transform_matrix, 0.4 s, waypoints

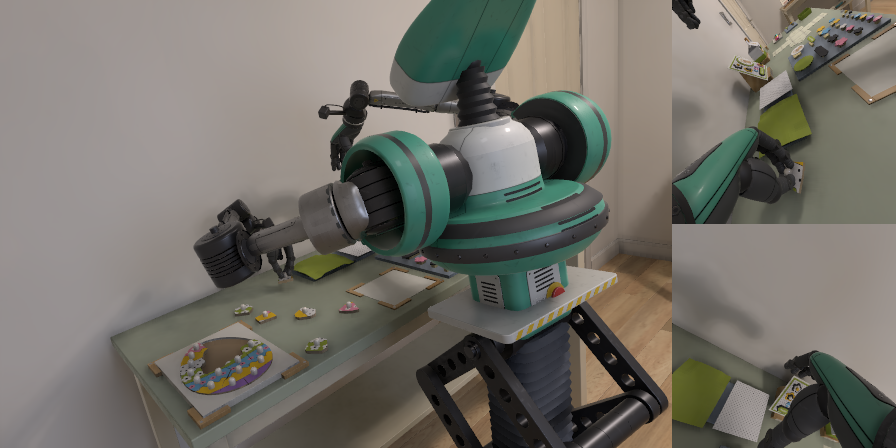R 605 -48 1122, 0 0 -100, 100 0 0, 96, tips 15 -12 123, 21 106 124, 4 106 125, -13 107 122, -28 104 102. L 571 214 898, 0 1 -100, -35 94 1, 6, tips 15 -37 124, 23 -57 125, 7 -58 125, -10 -41 61, -21 -40 56. Base. Camera -553 618 1354, 85 -44 -28, -50 -85 -17
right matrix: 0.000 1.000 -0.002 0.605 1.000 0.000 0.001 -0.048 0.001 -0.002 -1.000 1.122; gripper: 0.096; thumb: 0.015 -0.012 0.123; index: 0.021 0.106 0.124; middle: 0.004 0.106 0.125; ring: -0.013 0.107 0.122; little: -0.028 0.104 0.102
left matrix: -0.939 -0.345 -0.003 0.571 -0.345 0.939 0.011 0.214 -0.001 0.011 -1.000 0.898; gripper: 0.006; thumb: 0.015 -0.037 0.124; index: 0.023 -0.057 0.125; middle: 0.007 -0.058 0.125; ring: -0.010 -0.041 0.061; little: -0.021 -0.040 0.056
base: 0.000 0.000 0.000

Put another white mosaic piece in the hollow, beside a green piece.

right matrix: 0.000 1.000 -0.001 0.604 1.000 0.000 0.000 -0.048 0.000 -0.001 -1.000 1.122
left matrix: -0.502 -0.865 -0.001 0.512 -0.865 0.502 0.003 0.271 -0.002 0.002 -1.000 0.920; gripper: 0.000; thumb: 0.015 -0.042 0.123; index: 0.023 -0.055 0.124; middle: 0.007 -0.055 0.124
